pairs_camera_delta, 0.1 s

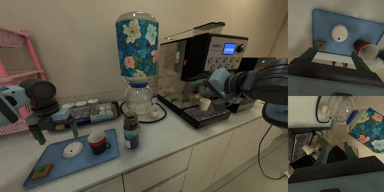R 223 -30 391, -24 -1 97, -76 -62 -20, 49. L -347 170 396, -1 92 39, 94 -12 30, 103. Base. Head -17 22. Camera 434, 0 -93 -38

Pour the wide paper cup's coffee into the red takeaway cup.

R: position x=+14 y=+8 z=+23 rotation rx=+4.0 ry=+4.0 rz=-20.5 grip=+8 | L: position x=-3 y=+11 z=+38 rotation rx=-1.0 ry=+2.0 rz=+0.3 | base forward=+0 left=+0 turn_left=+0.0
